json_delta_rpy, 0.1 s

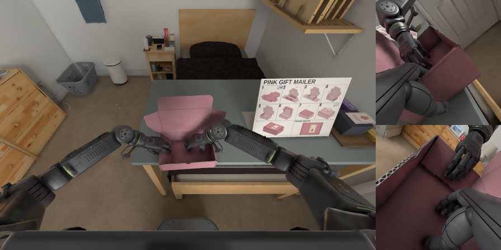R 453 -36 814, 1 1 -100, 10 100 1, 47, tips 13 12 103, 18 72 105, 4 72 105, -10 74 102, -23 75 92. L 429 136 828, 1 -11 -99, -9 99 -12, 49, tips 13 -28 105, 18 -90 104, 4 -91 105, -11 -89 102, -23 -84 88. Base. Head 0 52. Camera 124 0 1437, 62 0 -79, 0 -100 0

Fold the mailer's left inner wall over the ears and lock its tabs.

{"right": {"grip": 0.66}, "left": {"position": {"x": 0.0, "y": 0.1, "z": -0.5}, "rotation": {"roll": 0.2, "pitch": -0.1, "yaw": -0.1}, "grip": 0.57, "thumb": {"thumb_x": 0.1, "thumb_y": -1.4, "thumb_z": 0.0}}}
